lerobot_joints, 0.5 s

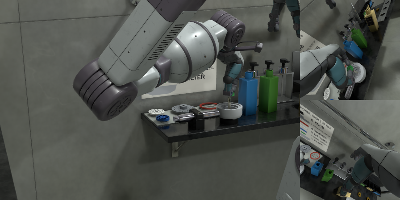R joints 28 56 -18 137 38 -88 46, 528 -279 272, 0 0 -100, 100 0 0, 119, tips 21 -14 152, 30 130 154, 6 130 155. L joints 42 31 -63 123 17 -75 29, 490 -46 92, 8 9 -99, -76 66 0, 11, tips 25 -36 133, 27 -77 136, 9 -56 78. Torso joints 540. Camera -813 755 532, 89 -36 -29, -38 -92 -2
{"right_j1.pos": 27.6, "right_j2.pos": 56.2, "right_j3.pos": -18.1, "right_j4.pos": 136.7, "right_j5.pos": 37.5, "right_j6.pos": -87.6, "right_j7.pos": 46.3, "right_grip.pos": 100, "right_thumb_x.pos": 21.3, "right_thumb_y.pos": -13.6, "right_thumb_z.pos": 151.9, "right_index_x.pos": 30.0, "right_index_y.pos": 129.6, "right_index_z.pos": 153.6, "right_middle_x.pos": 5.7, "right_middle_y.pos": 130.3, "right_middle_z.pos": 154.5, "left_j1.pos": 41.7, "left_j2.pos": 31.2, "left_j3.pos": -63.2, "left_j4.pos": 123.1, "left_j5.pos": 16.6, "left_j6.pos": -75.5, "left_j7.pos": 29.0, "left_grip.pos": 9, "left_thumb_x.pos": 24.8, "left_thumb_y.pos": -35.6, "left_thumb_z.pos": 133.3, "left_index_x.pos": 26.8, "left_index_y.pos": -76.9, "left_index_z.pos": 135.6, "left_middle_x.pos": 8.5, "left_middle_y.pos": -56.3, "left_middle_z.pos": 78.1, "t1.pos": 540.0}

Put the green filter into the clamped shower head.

{"right_j1.pos": 27.6, "right_j2.pos": 56.2, "right_j3.pos": -18.1, "right_j4.pos": 136.6, "right_j5.pos": 37.5, "right_j6.pos": -87.6, "right_j7.pos": 46.3, "right_grip.pos": 100, "right_thumb_x.pos": 21.2, "right_thumb_y.pos": -13.5, "right_thumb_z.pos": 151.9, "right_index_x.pos": 30.0, "right_index_y.pos": 129.5, "right_index_z.pos": 153.6, "right_middle_x.pos": 5.7, "right_middle_y.pos": 130.2, "right_middle_z.pos": 154.5, "left_j1.pos": 41.1, "left_j2.pos": 31.2, "left_j3.pos": -63.4, "left_j4.pos": 122.1, "left_j5.pos": 15.9, "left_j6.pos": -74.2, "left_j7.pos": 28.9, "left_grip.pos": 0, "left_thumb_x.pos": 24.3, "left_thumb_y.pos": -38.9, "left_thumb_z.pos": 131.2, "left_index_x.pos": 27.6, "left_index_y.pos": -72.2, "left_index_z.pos": 133.7, "left_middle_x.pos": 8.5, "left_middle_y.pos": -56.3, "left_middle_z.pos": 78.1, "t1.pos": 540.0}
